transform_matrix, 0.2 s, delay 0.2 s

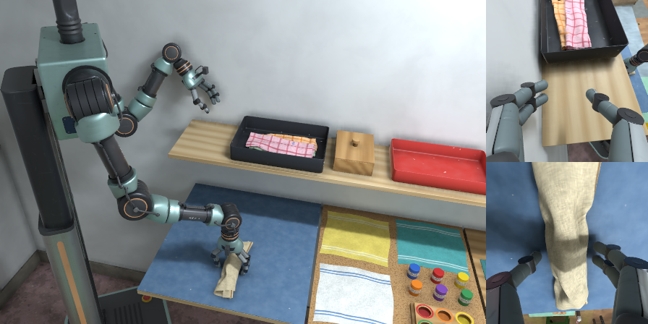R 435 -290 800, 2 -2 -100, 84 -54 3, 78, tips 0 -48 145, 12 47 147, -12 47 147. L 489 133 1228, 49 -37 -79, -66 -75 -5, 58, tips 0 38 146, 12 -37 147, -12 -37 147. Base. Camera 100 -1293 1975, 29 77 -56, 94 -33 2
right matrix: 0.544 0.839 0.022 0.435 0.839 -0.544 -0.018 -0.290 -0.003 0.028 -1.000 0.800; gripper: 0.078; thumb: 0.000 -0.048 0.145; index: 0.012 0.047 0.147; middle: -0.012 0.047 0.147
left matrix: 0.573 -0.656 0.491 0.489 -0.543 -0.753 -0.373 0.133 0.614 -0.052 -0.788 1.228; gripper: 0.058; thumb: 0.000 0.038 0.146; index: 0.012 -0.037 0.147; middle: -0.012 -0.037 0.147
base: 0.000 0.000 0.000

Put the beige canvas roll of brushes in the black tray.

right matrix: 0.544 0.839 0.023 0.435 0.839 -0.544 -0.018 -0.289 -0.003 0.029 -1.000 0.796; gripper: 0.073; thumb: 0.000 -0.045 0.145; index: 0.012 0.044 0.147; middle: -0.012 0.044 0.147
left matrix: 0.573 -0.656 0.490 0.489 -0.542 -0.753 -0.374 0.133 0.614 -0.052 -0.787 1.228; thumb: 0.000 0.037 0.146; middle: -0.012 -0.036 0.146
